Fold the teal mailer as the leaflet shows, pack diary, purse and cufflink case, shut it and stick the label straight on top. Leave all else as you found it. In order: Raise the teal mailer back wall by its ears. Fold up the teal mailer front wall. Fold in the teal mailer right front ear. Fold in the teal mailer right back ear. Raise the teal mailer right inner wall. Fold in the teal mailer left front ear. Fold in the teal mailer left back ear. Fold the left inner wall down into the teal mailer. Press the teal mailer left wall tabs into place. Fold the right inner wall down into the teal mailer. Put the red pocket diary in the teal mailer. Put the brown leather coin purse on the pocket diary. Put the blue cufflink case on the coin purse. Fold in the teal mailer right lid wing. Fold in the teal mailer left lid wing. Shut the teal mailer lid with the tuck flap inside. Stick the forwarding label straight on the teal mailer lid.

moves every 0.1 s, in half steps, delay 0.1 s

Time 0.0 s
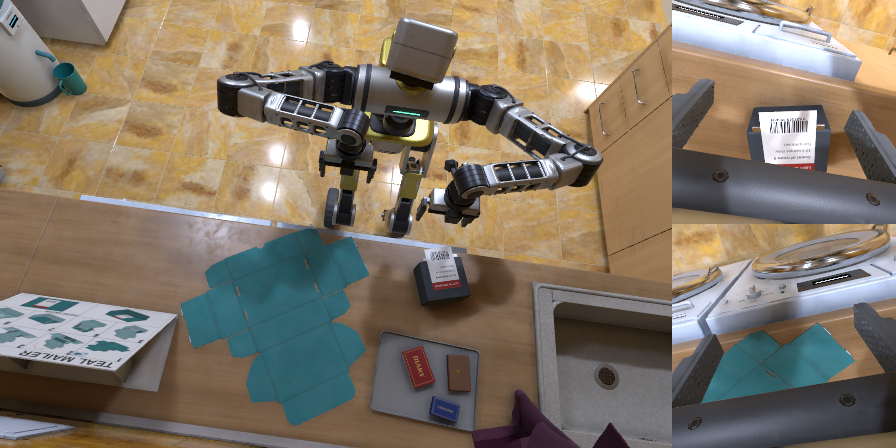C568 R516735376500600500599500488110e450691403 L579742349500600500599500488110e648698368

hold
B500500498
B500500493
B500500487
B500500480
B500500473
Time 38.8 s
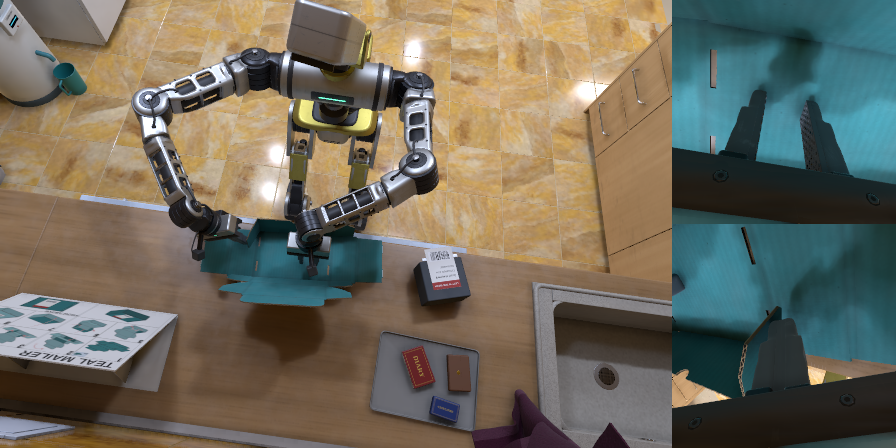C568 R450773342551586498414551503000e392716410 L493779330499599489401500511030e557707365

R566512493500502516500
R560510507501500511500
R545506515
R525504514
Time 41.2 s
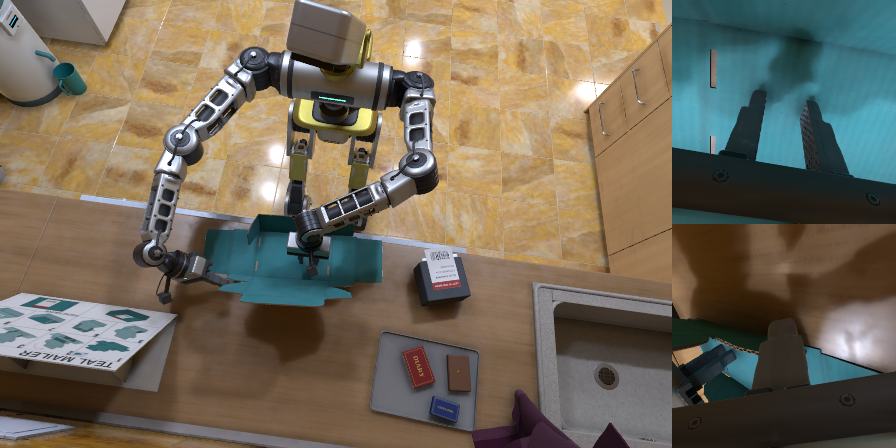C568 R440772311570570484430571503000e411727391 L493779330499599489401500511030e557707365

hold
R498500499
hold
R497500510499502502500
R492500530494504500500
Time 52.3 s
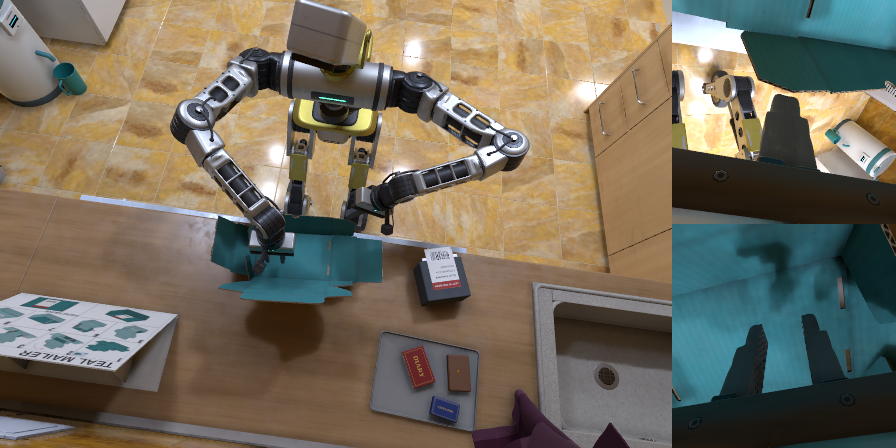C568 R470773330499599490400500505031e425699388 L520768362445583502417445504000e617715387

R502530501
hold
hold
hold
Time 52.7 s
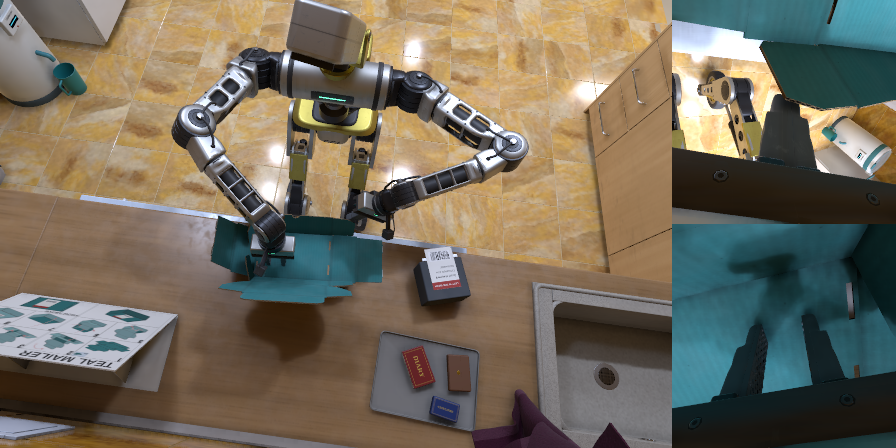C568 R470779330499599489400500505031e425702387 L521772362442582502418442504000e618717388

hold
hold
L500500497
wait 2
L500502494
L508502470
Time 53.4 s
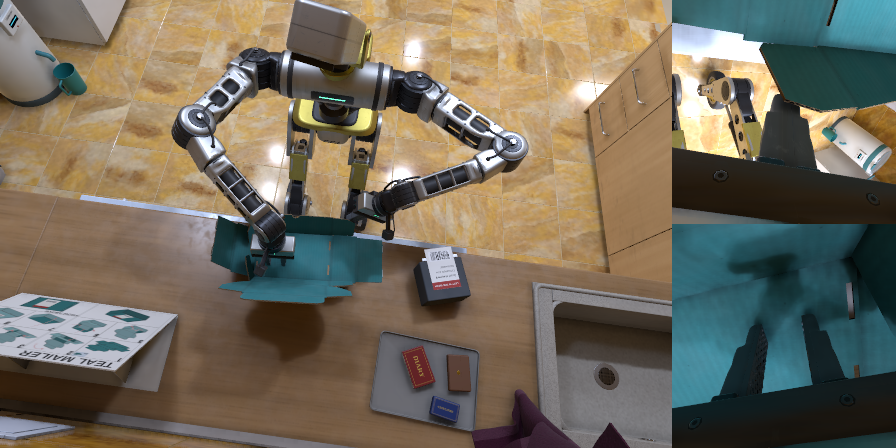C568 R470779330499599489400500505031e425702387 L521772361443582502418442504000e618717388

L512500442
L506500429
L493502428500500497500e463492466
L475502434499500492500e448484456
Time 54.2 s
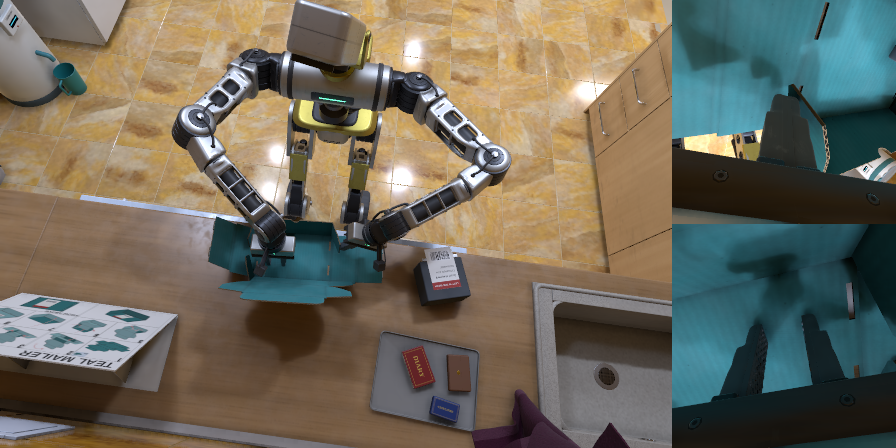C568 R470779329499599489400500505031e425702387 L514773339449586502414449504000e603715375

L435512505499500486500
L449510514
L464506517500498497500
L484502513
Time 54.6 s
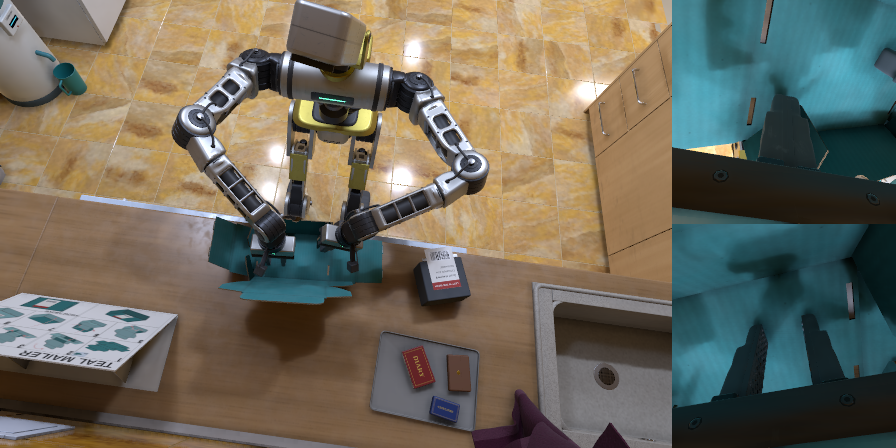C568 R470779329500599489400500505031e425702387 L501775340457590502410457504000e589713369

hold
hold
hold
hold
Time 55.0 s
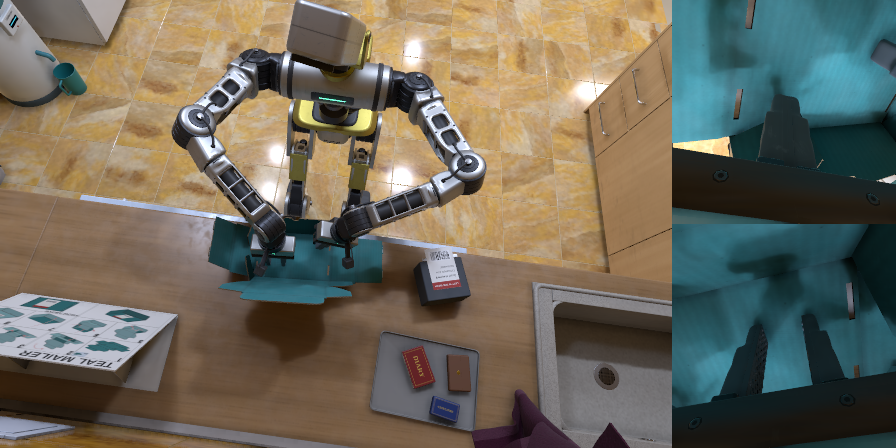C568 R470779329499599489400500505031e425702387 L499775341457590502410457504000e588712368

L505500497
L536498486500500503500
L572492474499500510500
L591490480499500517500
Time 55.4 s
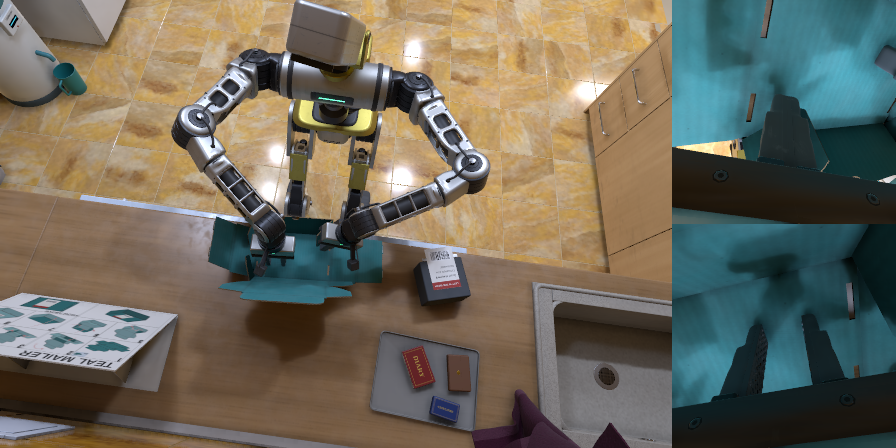C568 R470779329500599489400500505031e425702387 L505775339456590502410456504000e590713369

L591488486497498521500
L583488468496496523500
L573490442495496525500
L562496421496496523500e521526515
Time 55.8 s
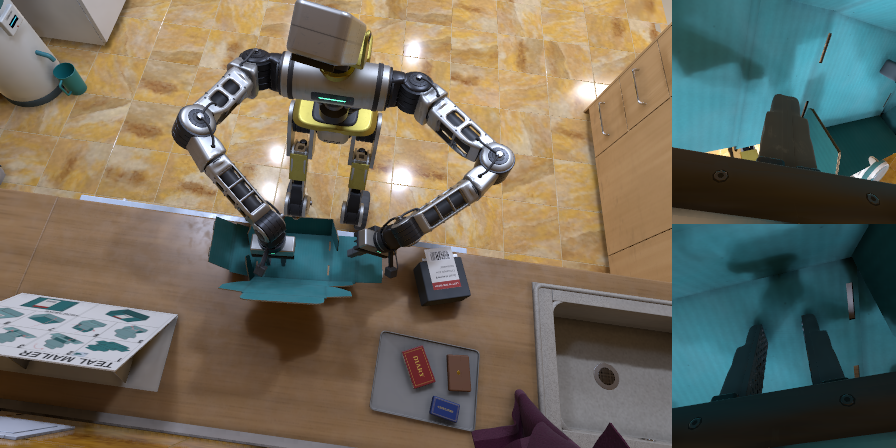C568 R470779329499599489400500505031e425702387 L523772333442581498419442503000e609718379

L548502412496496520500e498526496
L518506411496496517500e471524475
L485506413494494513500
L443504431494494508500
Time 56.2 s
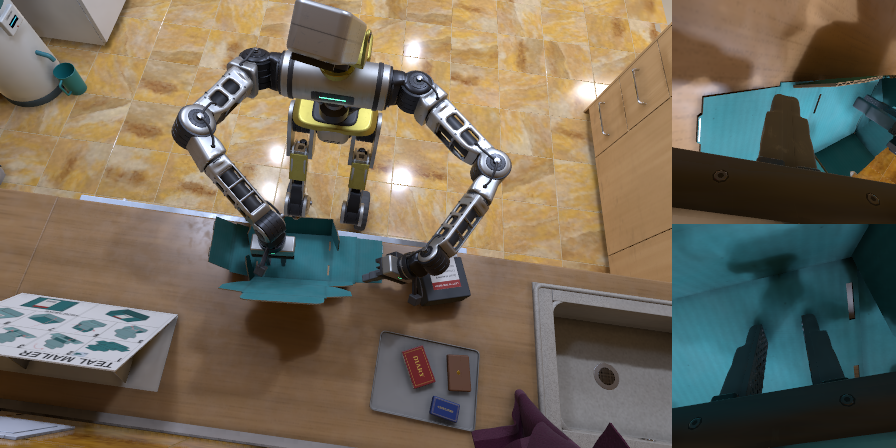C568 R470779329499599489400500505031e425702387 L531772315431572494428431503000e609724379

L421504457493494502500
L442502479
L477498493
hold
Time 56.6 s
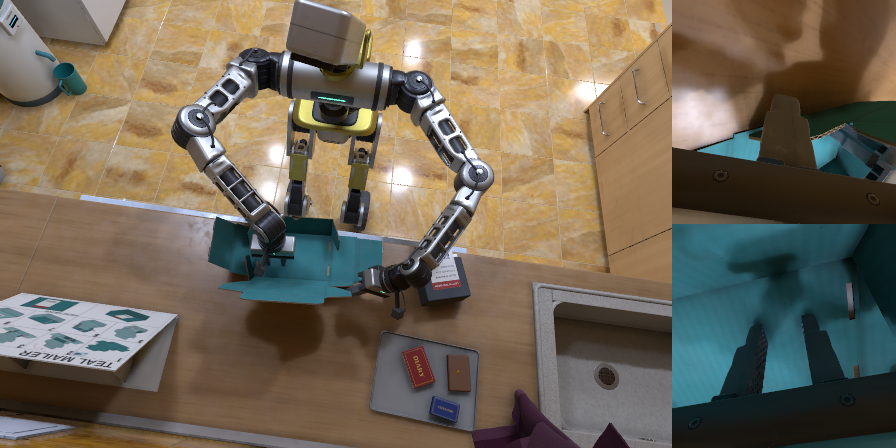C568 R470779329500599489400500505031e425702387 L519773306429570490429429503000e598726372

hold
L498502499
hold
L504502514497496500500
L512502542493492499500
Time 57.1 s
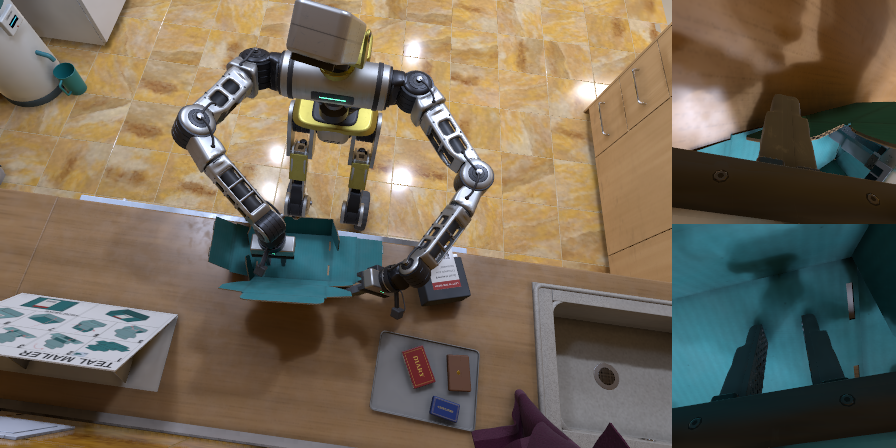C568 R470779329500599489400500505031e425702387 L519772307429570489429429503000e598726372

L512502560487488497500
L500504565482484493500
L485500558481482489500
L473502550480484483500
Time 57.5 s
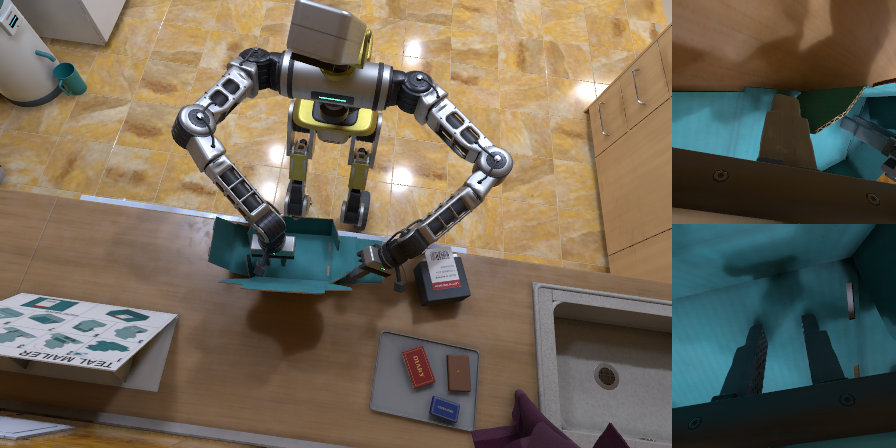C568 R470779329499599489400500505031e425702387 L520773319434570474426432503000e609722379

L461504543484488479500
L447506534491492477500
L439510519496496473500e423464458
L434512504499498470500e403466454
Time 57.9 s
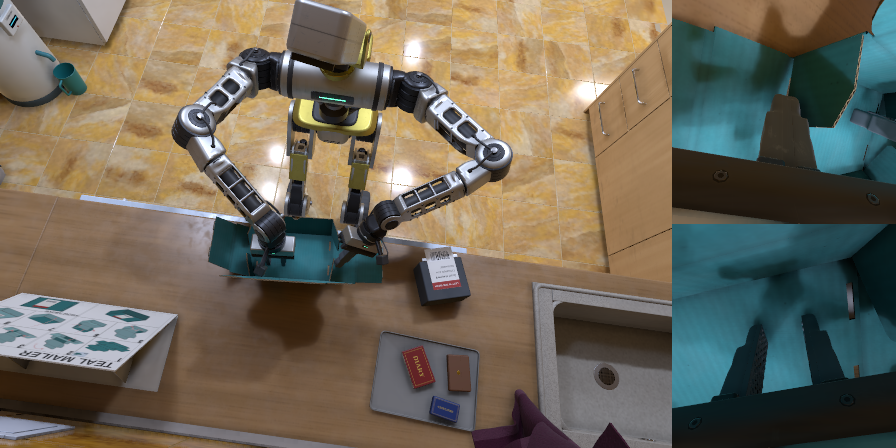C568 R470779329499599489400500505031e425702387 L511773328448576461416445504000e605711377

L438508489500500476500e406474462
L452506483500500487500e433494474
L470506483
L485504490
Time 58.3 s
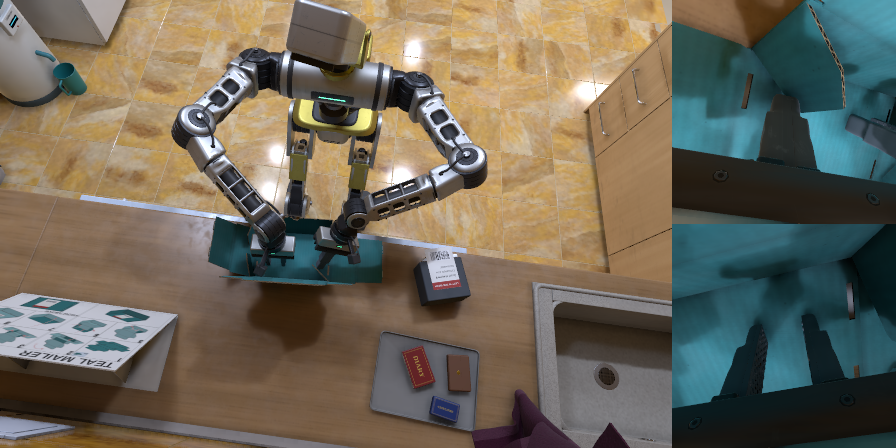C568 R470779329499599489400500505031e425702387 L499775326460583461409458503000e587706369

hold
hold
hold
hold
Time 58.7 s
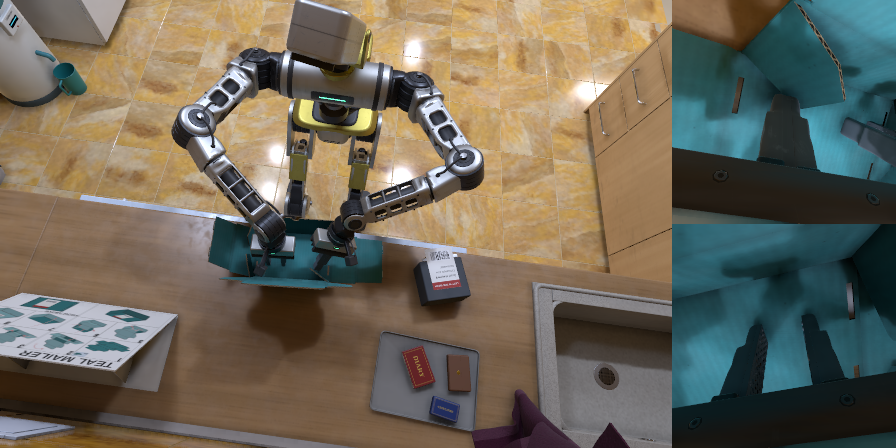C568 R470779329499599489400500505031e425702387 L498775325460583461409458504000e585706369

L517500504499500504500
L551496517500500513500
L579494518503500518500
L584492503504502520500e599514550
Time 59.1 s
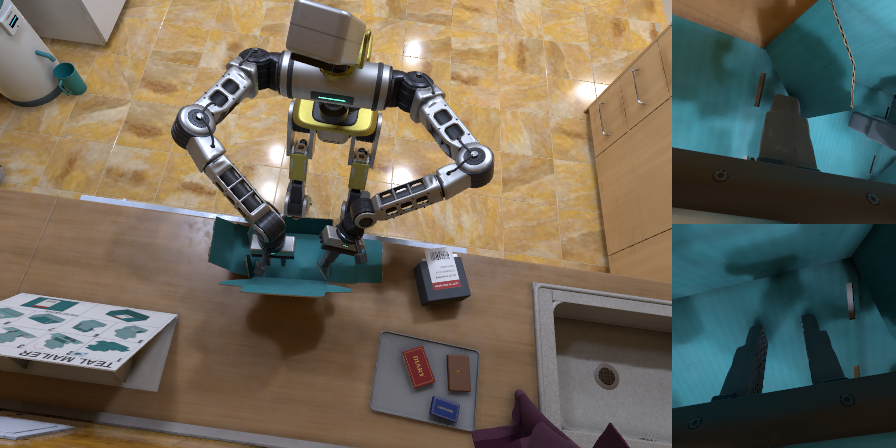C568 R470779329500599489400500505031e425702387 L505774328455580461412452503000e592707371

L575492495508504509500
L559494498513506490500
L547496506519508477500
L544498514521510473500
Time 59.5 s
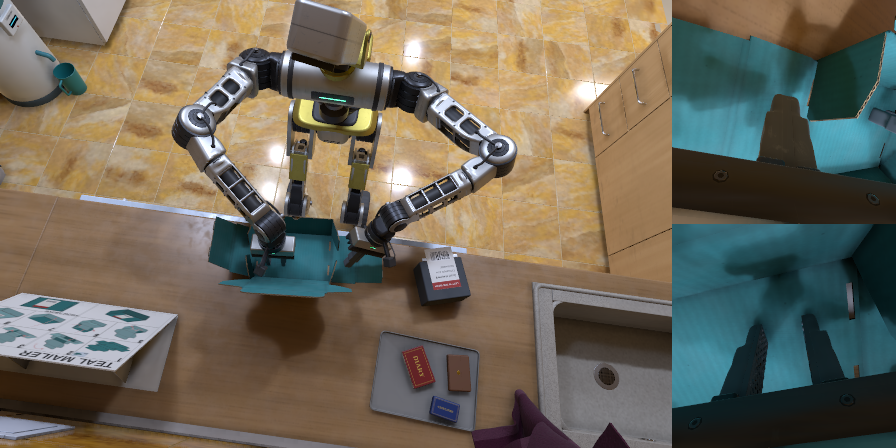C568 R470779329499599489400500505031e425702387 L520773328453583469413451503000e607709379

L544498516521510473500
L544496514521510473500
L545498512521508473500
L546502511519506472500
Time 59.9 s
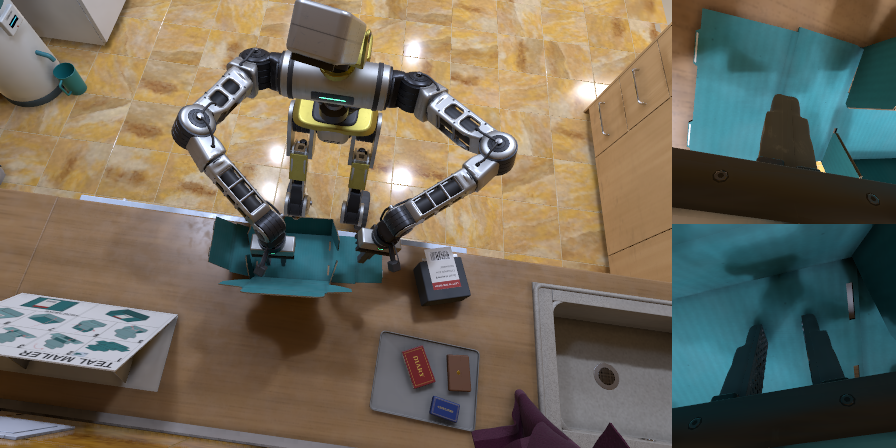C568 R470779329499599489400500505031e425702387 L530772331469594485405469503000e606706379

L550506506517506470500
L551512499517504470500e475484489
L544512495515502476500
L522506495
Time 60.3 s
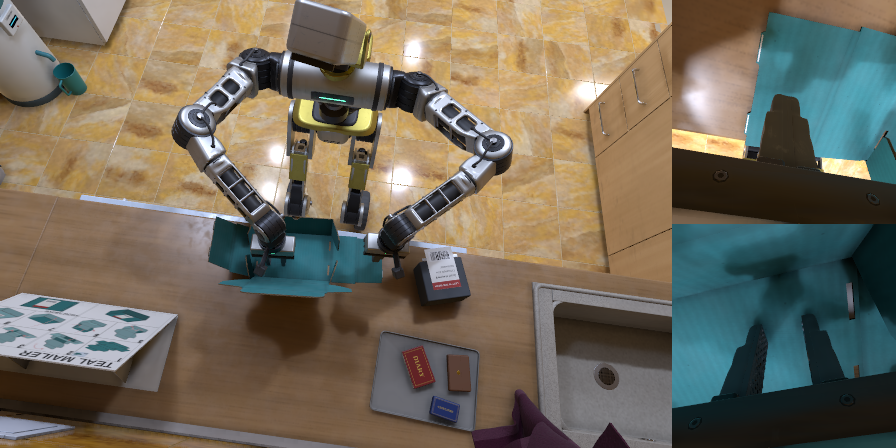C568 R470779329499599489400500505031e425702387 L541774332490599498401490504000e602703377

L506502500501500496500
L500502500
hold
hold
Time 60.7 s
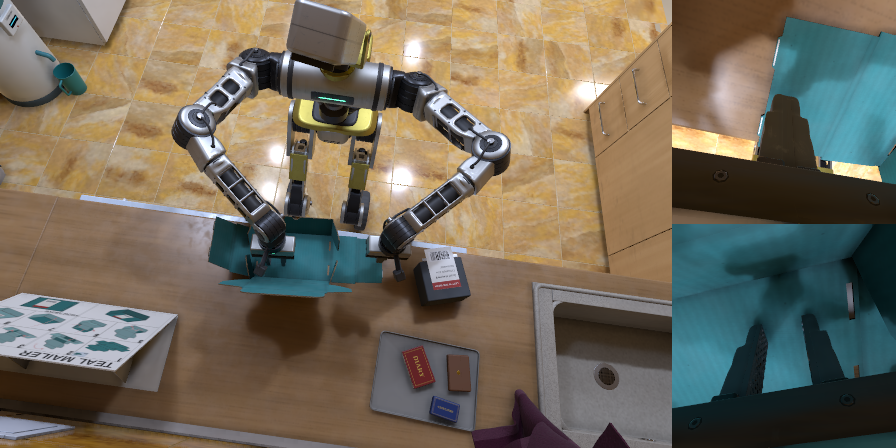C568 R470779329500599489400500505031e425702387 L543774332493600500400493504000e600702376

L497508497500500500540
L496514499500500500540
L496516499500500500540
L496516499500500500511
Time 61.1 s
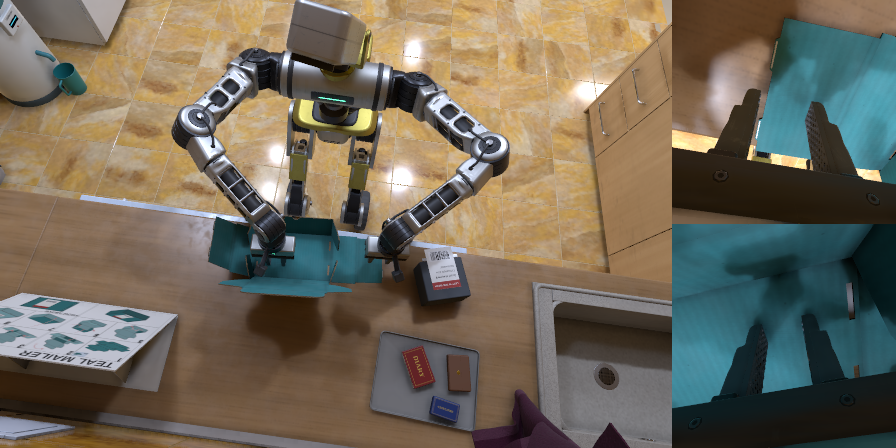C568 R470779329499599489400500505031e425702387 L542776332493600500400493504049e600703376

L496518499
L494516500
L492510501
L490504499
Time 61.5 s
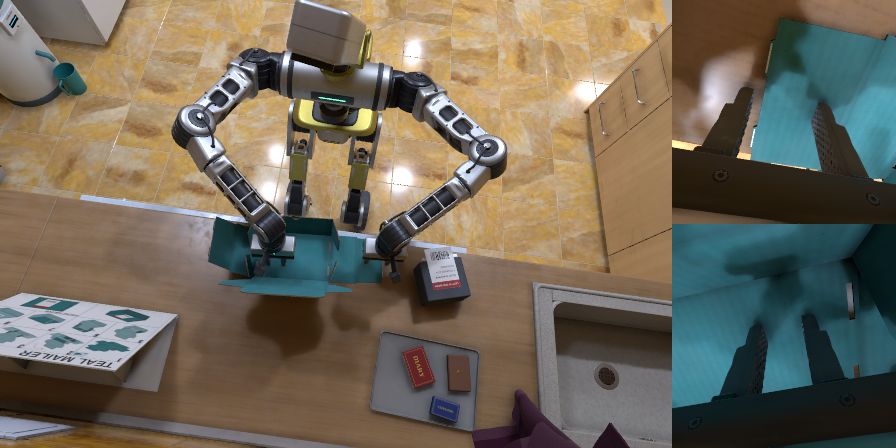C568 R470779329499599489400500505031e425702387 L541779332493600500400493504050e599704375

L491502498
hold
hold
hold
L493502499
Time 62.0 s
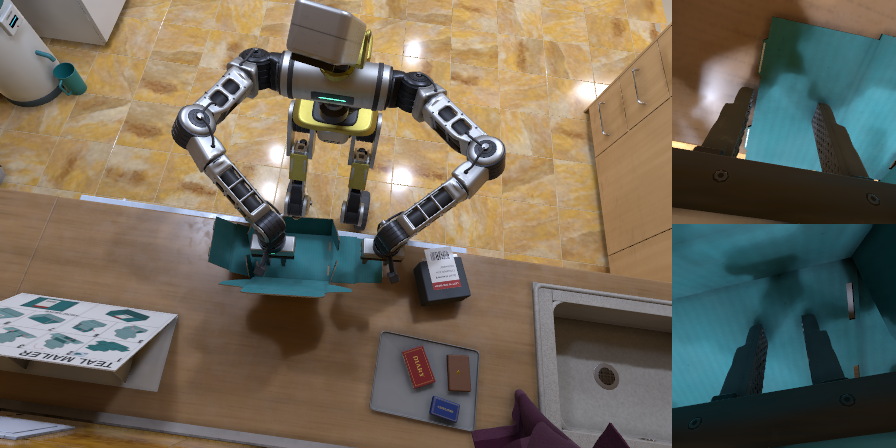C568 R470779329499599489400500505031e425702387 L540779332494600500400494504050e598704374

L490500499
L490496499
L493486499
L492468501
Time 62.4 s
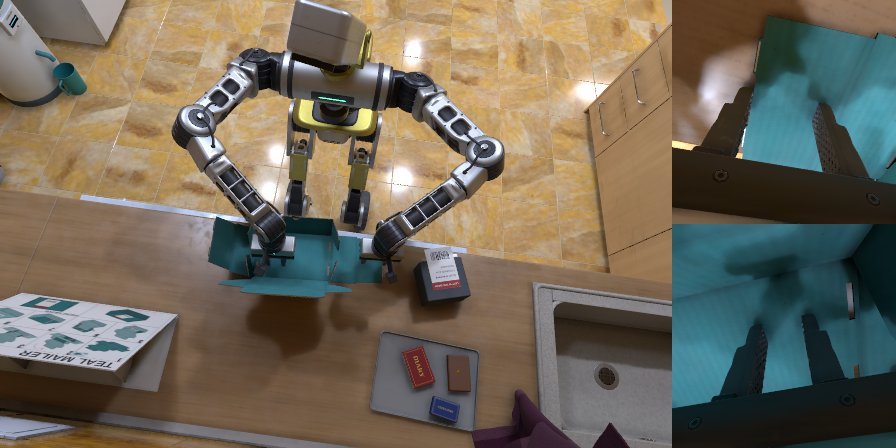C568 R470779329499599489400500505031e425702387 L539779332494600500400494504051e597704374

L487454500
L479452500
L472456499
L463460500
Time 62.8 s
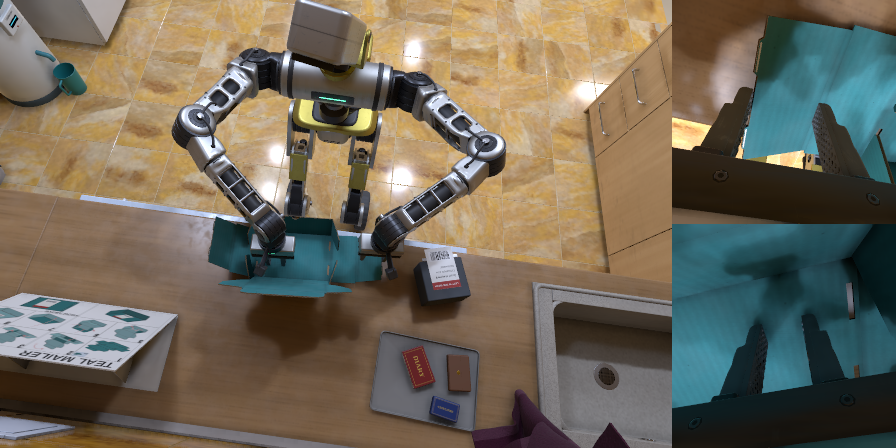C568 R470779329499599489400500505031e425702387 L537770332494600500400494504051e596701375

L463466500500500506500
L496480499501500511500
L532496496502500520500
L548520496500500524500
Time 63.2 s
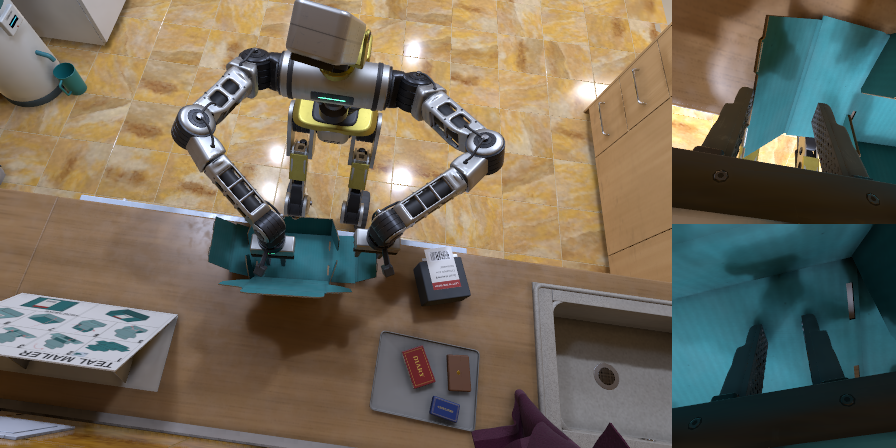C568 R470779329500599489400500505031e425702387 L534764332489599500401489504050e595699375

L541540498500500524500
L521556500501500527500
L504558498501500527500
L487536500500500516500e507518501
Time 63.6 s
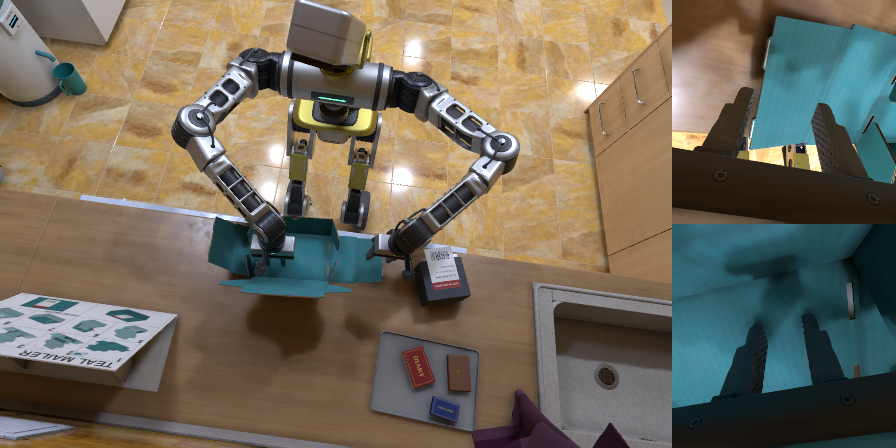C568 R470779329499599489400500505031e425702387 L541773332470595501405470504050e608707380

L476508500500500506500
L473476501499500504500
L477456499498500509500
L469446500495498512500
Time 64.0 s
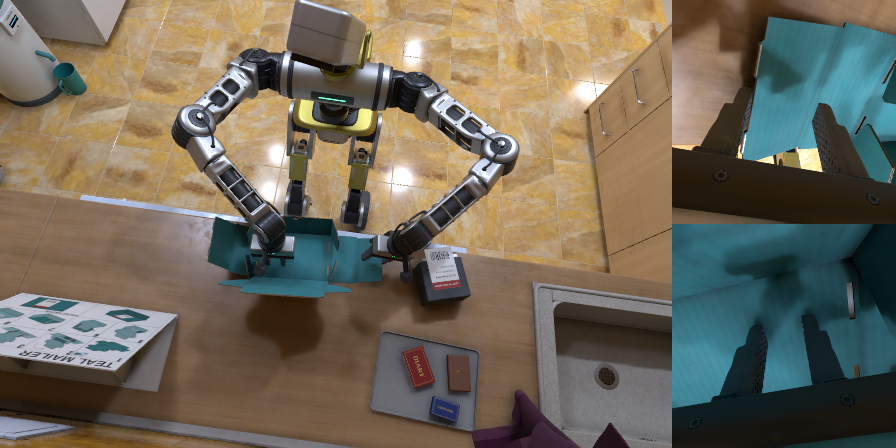C568 R469779330499599489400500505031e425702387 L537772332464593501407464504051e608709380

L466448500494496513500
L466448500494496513500
L465448501494496516500
L455448501492496519500
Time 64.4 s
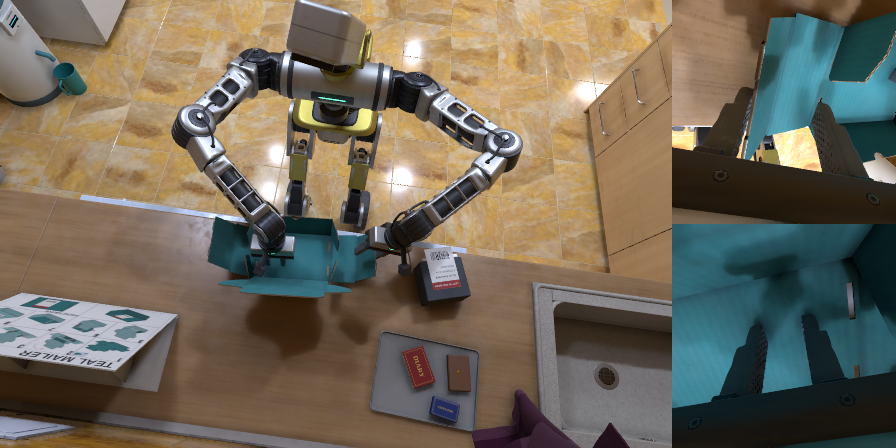C568 R469779330499599489400500505031e425702387 L530761332456590496410456504050e609706381

L446448501490494521500
L438452502492494522500
L433460501492494522500
L429470500493494520500
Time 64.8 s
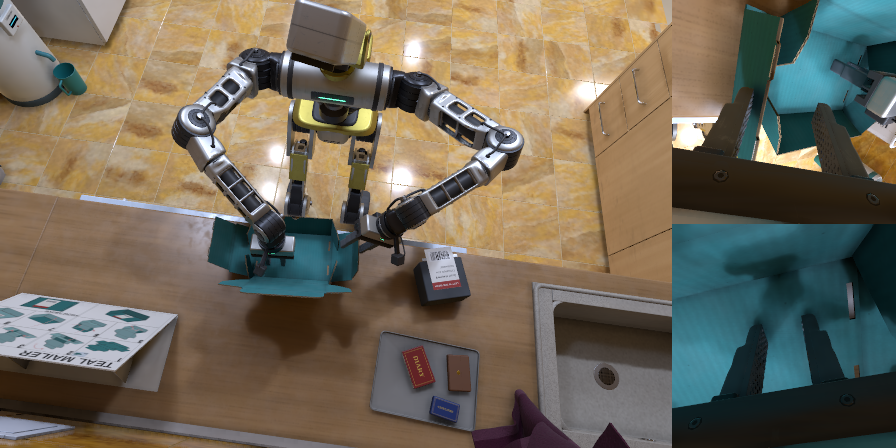C568 R469779330499599489400500505031e425702387 L519750333443581488418443503050e609705382

L426478500493494518500e473486485
L425490502494494516500e469488481
L428498501494494516500e469492481
L442506500495496512500
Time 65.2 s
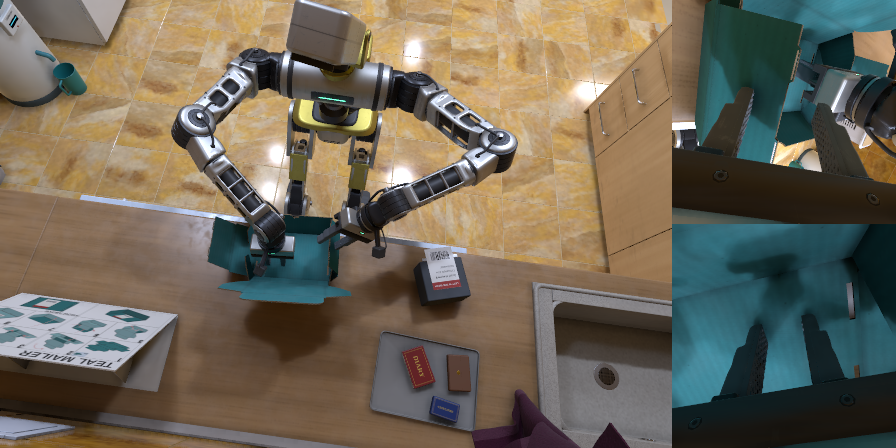C568 R469779330499599489400500505031e425702387 L503746333434573482426433503050e603702379

L459508499496498507500
L479506500499498504500
L498502499500498500500
L539494497500500487500
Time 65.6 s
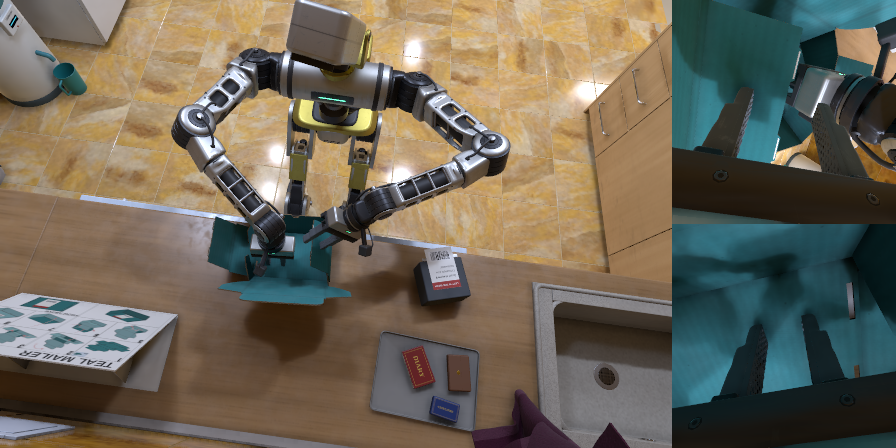C568 R469779330499599489400500505031e425702387 L495747334431569479429430503050e598701376

L578488495500502476500
L595484494498500475500
L593482495498498477500
L593482495496498480500
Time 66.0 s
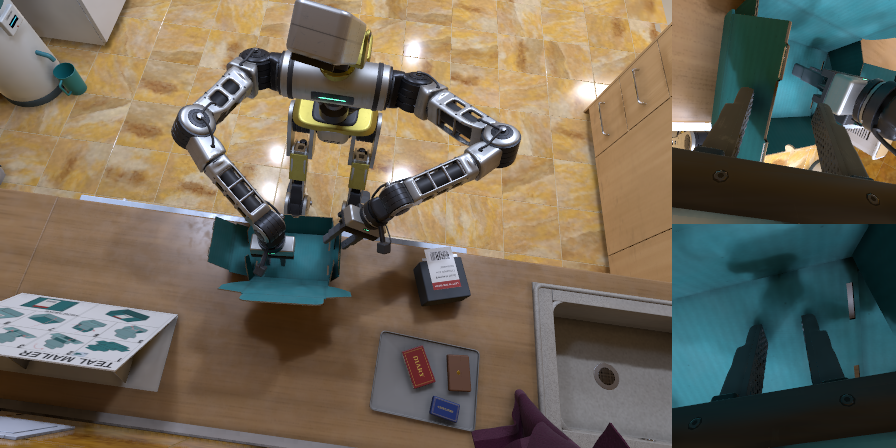C568 R469779330499599489400500505031e425702387 L511744333442578478419441504050e604699380

L596484495495496485500e547496543
L596484495493496486500e548500546
L588484496493496486500e540502542
L554492499
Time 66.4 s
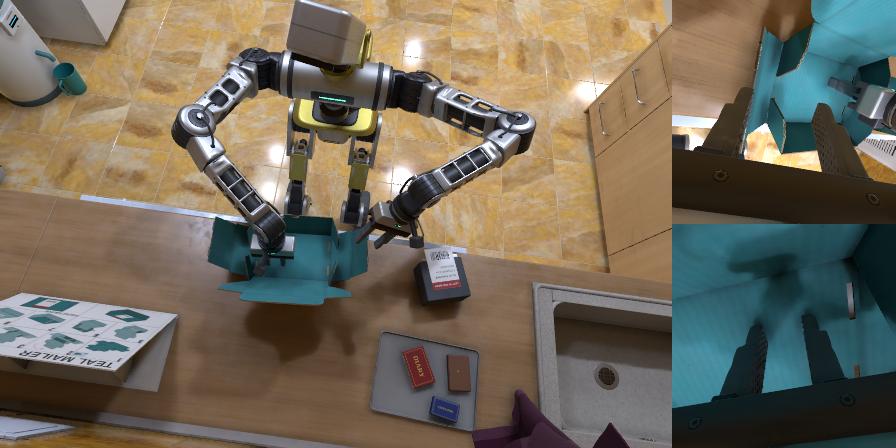C568 R469779330499599489400500505031e425702387 L532740332452583472413451504050e614699389

L520498498
L501500498
hold
R500502500 L504504495498500499500
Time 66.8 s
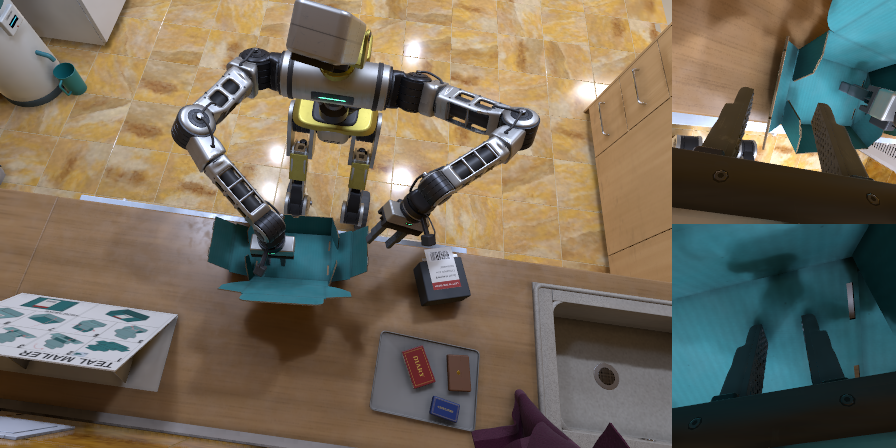C568 R469779330499599489400500505031e425702387 L536739332454584471412453504050e618699393

R500464500 L526526482490496497500
R500420500500496500500 L547550472483492496500
R500406506500484500500 L550552475483490496500
R497422513503468500500 L538544480484492494500
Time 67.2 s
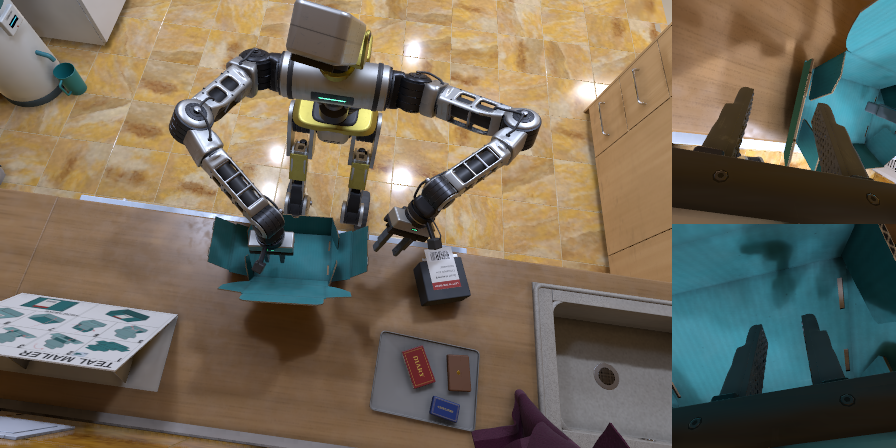C568 R470768330500599489400500502031e424699389 L543746328457582463411455504050e620702395

R493444515503452500500 L524534484488494495500
R491458516502442501500 L516528490490496497500
R490468518503438503500 L511524493491496498500
R487472515503436503500 L508522494494496500500
